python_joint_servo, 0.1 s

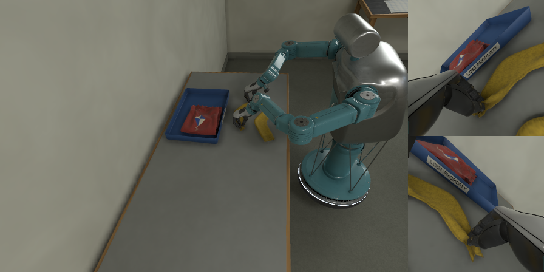R joints 98 19 -89 94 46 -86 87, 612 -49 16, 0 1 -100, 99 -17 0, 0, tips 15 39 126, 22 51 126, 7 51 125. L joints 103 39 -95 97 53 -67 68, 644 175 16, 0 0 -100, -100 -1 0, 0, tips 15 -36 125, 21 -49 125, 5 -49 125. Torso joints 160. Base. Camera 509 1142 962, 25 -65 -72, -97 -23 -12
right.servo_j([1.711, 0.325, -1.546, 1.645, 0.796, -1.508, 1.515])
right.gripper.move(0.000)
right.move_thumb(0.015, 0.039, 0.126)
right.move_index(0.022, 0.051, 0.126)
right.move_middle(0.007, 0.051, 0.125)
left.servo_j([1.799, 0.681, -1.653, 1.690, 0.925, -1.165, 1.184])
left.gripper.move(0.000)
left.move_thumb(0.015, -0.036, 0.125)
left.move_index(0.021, -0.049, 0.125)
left.move_middle(0.005, -0.049, 0.125)
torso.move(0.160)
base.move(0.000, 0.000, 0.000)

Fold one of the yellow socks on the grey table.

right.servo_j([1.718, 0.326, -1.540, 1.650, 0.803, -1.516, 1.512])
right.move_thumb(0.020, 0.078, 0.106)
right.move_index(0.018, 0.026, 0.113)
right.move_middle(0.005, 0.039, 0.118)
left.servo_j([1.806, 0.686, -1.649, 1.698, 0.932, -1.174, 1.182])
left.move_thumb(0.020, -0.075, 0.106)
left.move_index(0.018, -0.025, 0.112)
left.move_middle(0.005, -0.037, 0.118)
